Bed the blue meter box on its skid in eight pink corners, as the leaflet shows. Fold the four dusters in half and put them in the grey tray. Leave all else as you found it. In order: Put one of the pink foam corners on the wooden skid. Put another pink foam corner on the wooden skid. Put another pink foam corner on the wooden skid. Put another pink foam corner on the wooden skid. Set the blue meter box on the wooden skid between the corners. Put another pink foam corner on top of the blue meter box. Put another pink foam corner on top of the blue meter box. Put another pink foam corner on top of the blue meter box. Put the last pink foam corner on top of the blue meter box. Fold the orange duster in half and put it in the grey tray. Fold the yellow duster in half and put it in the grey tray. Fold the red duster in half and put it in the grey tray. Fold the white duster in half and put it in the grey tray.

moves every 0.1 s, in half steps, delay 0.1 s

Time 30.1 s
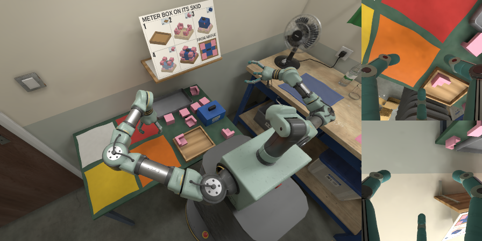C554 R616681486432541561427454449116t500433647i557533647m443533647e695679396 L459699386500600500501500600089t500553646i546474647m455474647e441648318

R463514493506490474500t500506500i490494500m510494500
R461514492506490474500t500507500i490494500m510494500
R464514491506490474500t500508500i490494500m510494500
R464516491504490473500t500508500i490494500m510494500
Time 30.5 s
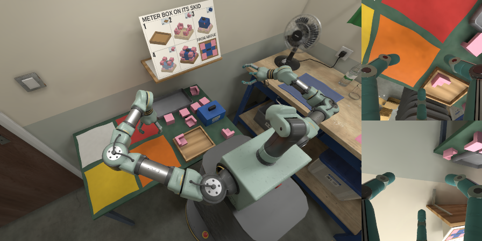C554 R610684485436550558424468443092t500441647i545526647m455526647e694671400 L459699386500600500501500600089t500553646i546474647m455474647e441648318

R463516493504490473500t500508500i490494500m510494500
R461516492504488473500t500508500i490494500m510494500
R461514494506488474500t500509500i489494500m511494500
R459514493506490474500t500511500i490494500m510494500
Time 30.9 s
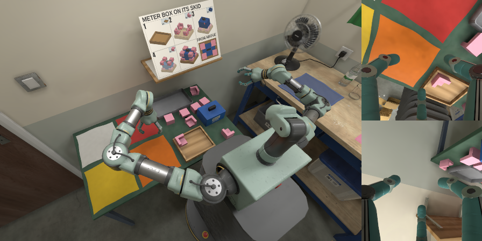C554 R603688485441558555424483437067t500451647i533519647m467519647e687676407 L459699387500600500501500600089t500553646i546474647m455474647e441648318

R459516493506490474500t500512500i495497500m505497500
R460516491506490474500t500512500i496498500m504498500
R461516492505490476500t500509500
R461514492503490475500t500509497i486492495m514492495
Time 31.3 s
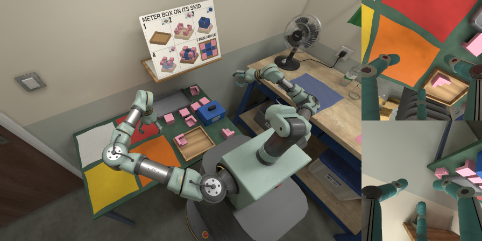C554 R596692484447566554427497432048t500466647i527515647m473515647e679680413 L459699386500600500501500600089t500553646i546474647m455474647e441648318

R461514494504490473500t500504500i499500500m501500500
R461514494506490474500
R461514494506488474500
R461514494506488474500
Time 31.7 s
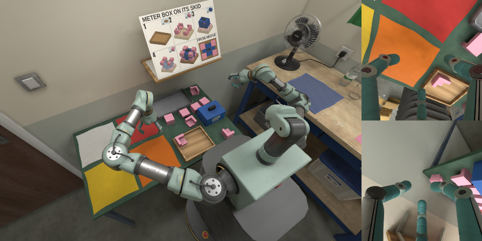C554 R589695483455572553432511428042t500470647i524515647m476515647e671682419 L459699386500600500501500600089t500553646i546474647m455474647e441648318

R461516494504490473500
R461516494506490474500i501500500m499500500
R461516494506490474500
R461516494505490476500
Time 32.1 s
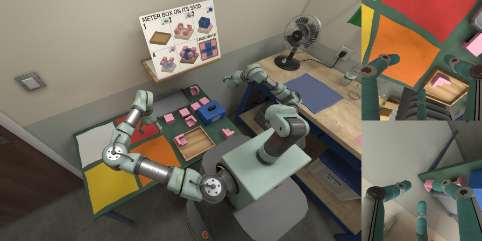C554 R582699482464577553440524424044t500470647i526515647m474515647e661683424 L459699386500600500501500600089t500553646i546474647m455474647e441648318

R457518497503490475500
R453518500502490477500
R452520503502490479500
R448520506503490481500
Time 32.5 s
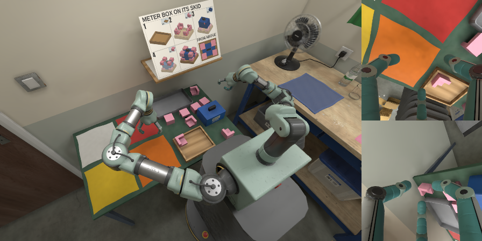C554 R574703483472581552449534421044t500470647i526515647m474515647e651683428 L459699386500600500501500600089t500553646i546474647m455474647e441648318

R444522510502490483500
R440524513499490484500
R438526517498490486500
R435526519498490486500
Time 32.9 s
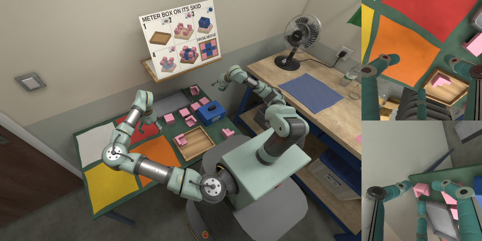C554 R564708485478584550458538418044t500470647i526515647m474515647e638684432 L459699386500600500501500600089t500553646i546474647m455474647e441648318

R432526520497490488500
R431526522497492488500
R431526522497492488500
R434526521499492488500
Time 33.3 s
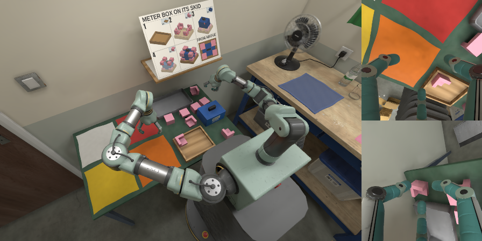C554 R551713490482586547467540415044t500470647i526515647m474515647e622685433 L459700386500600500501500600089t500553646i546474647m455474647e441648318

R439524519498492490500
R447520517499492493500
R458516513499494493500
R469512509500496496500
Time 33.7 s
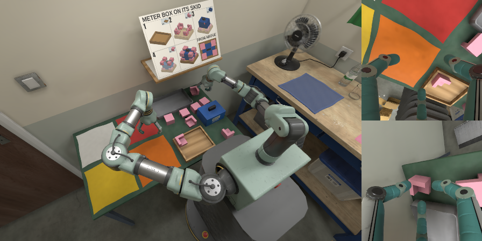C554 R541718493485588545473540413044t500470647i526515647m474515647e609683432 L459700386500600500501500600089t500553646i546474647m455474647e441648318

R479506506500496496500
R490500502
hold
hold
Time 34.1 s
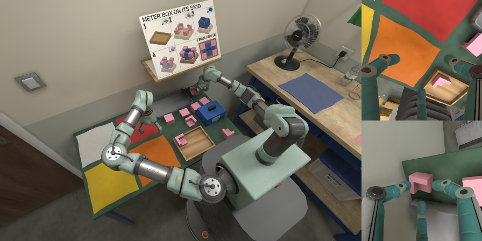C554 R538719494486588545476541412044t500470647i526515647m474515647e605683432 L459700386500600500501500600089t500553646i546474647m455474647e441648318

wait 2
R503498499
R504498500
hold
R505498498
hold
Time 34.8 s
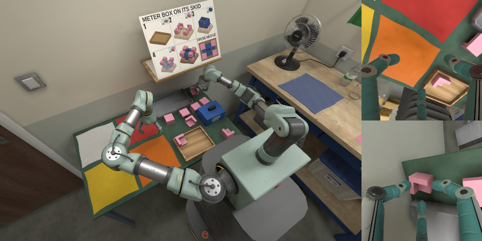C554 R538719494486588545476541412044t500470647i526515647m474515647e606683432 L459700386500600500501500600089t500553646i546474647m455474647e441648318

hold
hold
R501506503
R498518508
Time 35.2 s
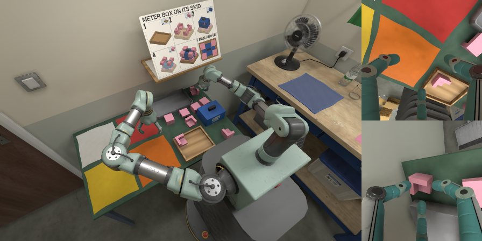C554 R538719495486588545476541412044t500470647i526515647m474515647e606683432 L459700386500600500501500600089t500553646i546474647m455474647e441648318

R497532516
R495538520
R494544522
R494544522
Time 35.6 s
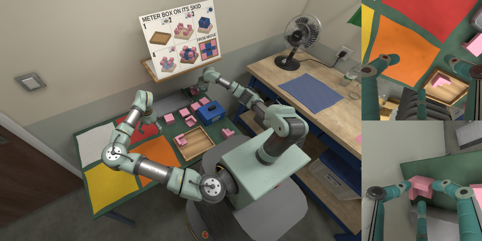C554 R537726498486588545476541412044t500470647i526515647m474515647e602684431 L459700386500600500501500600089t500553646i546474647m455474647e441648318

R496544522
R495538520
R497530514
R500520509
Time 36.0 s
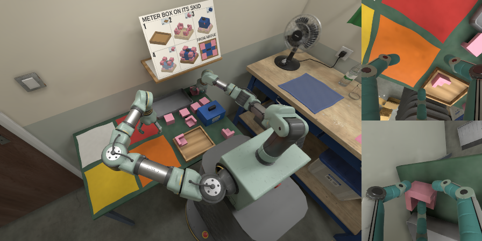C554 R536734502486588545476541412044t500470647i526515647m474515647e598685429 L459700386500600500501500600089t500553646i546474647m455474647e441648318

R501510503
hold
hold
R504496497
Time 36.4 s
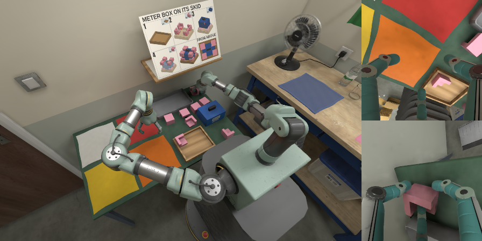C554 R536736503486588545476541412044t500470647i526515647m474515647e597685429 L459700386500600500501500600089t500553646i546474647m455474647e441648318

hold
Rt500505500i496498500m504498500
Ri495497500m505497500
Rt500505500
Rt500505500i495497500m505497500
Rt500505500i495497500m505497500
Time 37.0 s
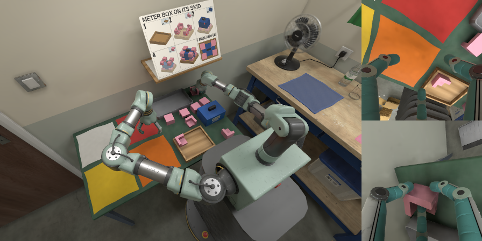C554 R536736503486588545476541412032t500476647i521512647m479512647e597685429 L459700386500600500501500600089t500553646i546474647m455474647e441648318

Rt500505500i495497500m505497500
Rt500505500i495497500m505497500
Rt500505500i495497500m505497500
Rt500506500i499500500m501500500
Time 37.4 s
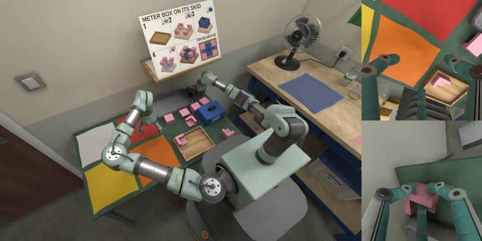C554 R536736503486588545476541412021t500481647i516509647m483510648e597685429 L459700386500600500501500600089t500553646i546474647m455474647e441648318

Rt500506499m500500499
Rt500507499i500501499
Rt500503499i497499499m504497498
Rt500504498i493496497m510494496
Rt500506496i490494495m513492494
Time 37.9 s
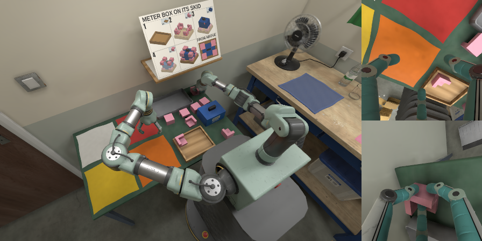C554 R536736503486588545475541412019t500485647i515509647m482511647e597685429 L459700386500600500501500600089t500553646i546474647m455474647e441648318

hold
Ri493499497m510493495
Ri495501499
hold
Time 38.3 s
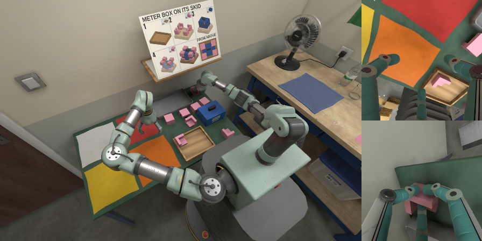C554 R536736503486588545476541412014t500487646i511505644m484510647e597685429 L459700386500600500501500600089t500553646i546474647m455474647e441648318

hold
R503488495504500502500
R504478491507500504500i495502499m509492496
R507466486513500504500
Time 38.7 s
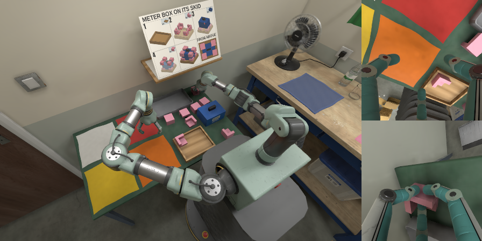C554 R536735503485588546475542412013t500487645i511505645m484510647e599686429 L459700386501600500501500600089t500553646i546474647m455474647e441648318

R508456479517500506500
R510446467521500508500i495498497m510494495
R511438454520498510500
R511438441514496507500
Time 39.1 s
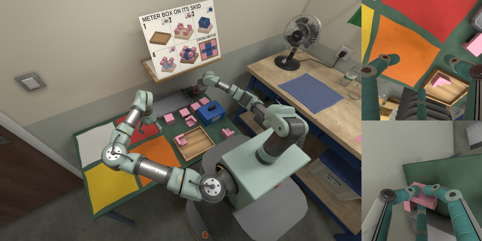C554 R537727499482582555474550417012t500488645i510505644m484509647e609689430 L459700386501600500501500600089t500553646i546474647m455474647e441648318

R509440431508494506500
R502448423503494504500
R495456420502494501500
R481464415498492499500
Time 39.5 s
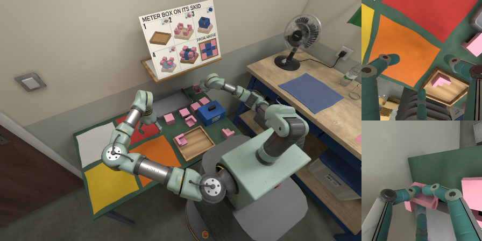C554 R537717487477578559474553419011t500489645i510504644m484509647e616690431 L459699386500600500501500600089t500553646i546474647m455474647e441648318

R472472415496492498500
R464476414495492497500
R463480413493494496500i496501499e458500495
R461480412493494496500
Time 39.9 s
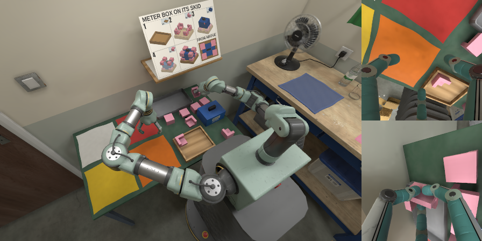C554 R532712472475579556479552417011t500489645i510504644m484509647e612690431 L459700386500600500501500600089t500553646i546474647m455474647e441648318

R461482412493494496500
R463482413493494496500
R469482414493494496500
R482484413493494496500
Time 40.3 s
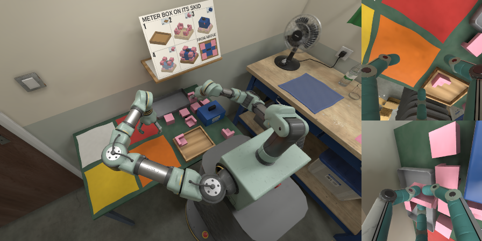C554 R525710456475582552483549415011t500489645i510504644m484509647e604687430 L459700386500600500501500600089t500553646i546474647m455474647e441648318

R497488410495494496500
R513492409495494497500
R525496408495494497500
R533498409493496496500e503472508
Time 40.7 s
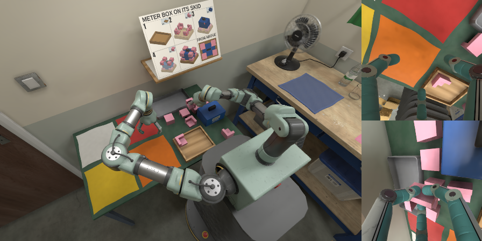C554 R524708440475584548487547413011t500489645i510504644m484509647e602682432 L459700386501600500501500600089t500553646i546474647m455474647e441648318

R535500410493496496500t500503499i495501498
R536500408494496495500
R536500408494496495500
R536500408
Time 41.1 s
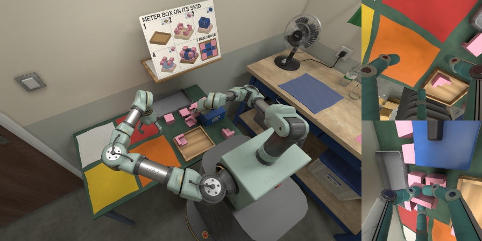C554 R530709423475586545491544411010t500489645i509504644m484509647e602674433 L459700386501600500501500600089t500553646i546474647m455474647e441648318

R534502412495496497500e476462499
R529514423495496497500
R524530436495496497500
R518544460
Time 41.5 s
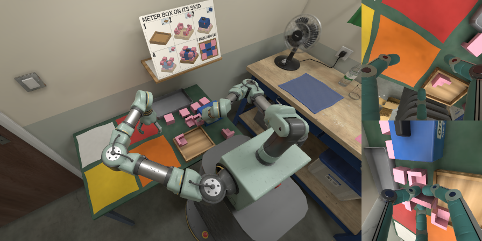C554 R536711408476587542494542409010t500489645i509504644m484509647e597668433 L459700386501600500501500600089t500553646i546474647m455474647e441648318

R512554475496500498500
R507554490
R503550495e509570487
R503538499i495502499
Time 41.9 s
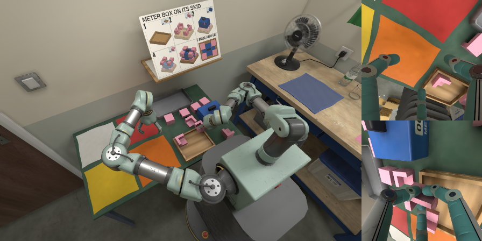C554 R538720404477588540494540409010t500489645i509504644m484509647e597677432 L459700386501600500501500600089t500553646i546474647m455474647e441648318

R503528499
hold
hold
hold
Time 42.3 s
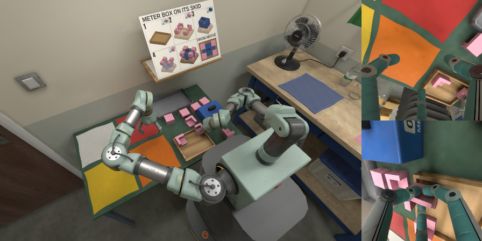C554 R538725404477589540494540409010t500489645i509505644m484509647e598682431 L459700386500600500501500600089t500553646i546474647m455474647e441648318

R503498499
R503502499
R503508499
R504510497
R504512497502498501500
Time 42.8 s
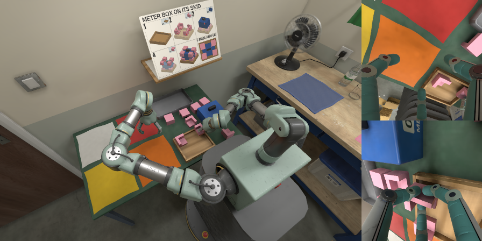C554 R537726404477589540494540409010t500489645i509505644m484509647e599684430 L459700386501600500501500600089t500553646i546474647m455474647e441648318

R503512499
R504512500
R504510500
R503510499
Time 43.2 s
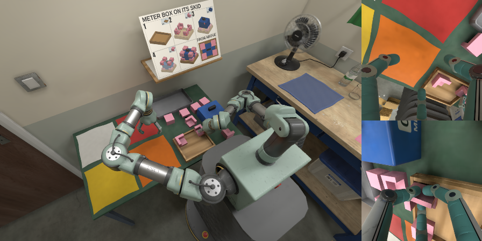C554 R538729404476588541495541409010t500489645i509505644m484509647e600687430 L459700386501600500501500600089t500553646i546474647m455474647e441648318

R503512499
R503510499
R503508499
R504506497
